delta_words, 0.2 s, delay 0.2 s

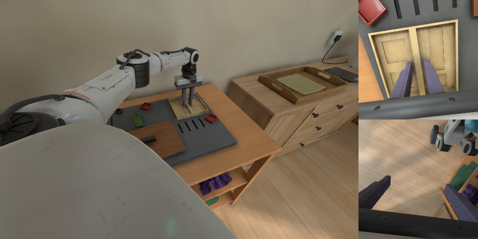R 366 231 -228, 0 100 0, -66 0 76, 128. L 44 489 633, 0 100 0, -95 0 -32, 26. Base. Head 49 44. Camera 532, 0 69 72, 100 0 0

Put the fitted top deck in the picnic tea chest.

R right 0 L up 6 tipaway 0 close 26
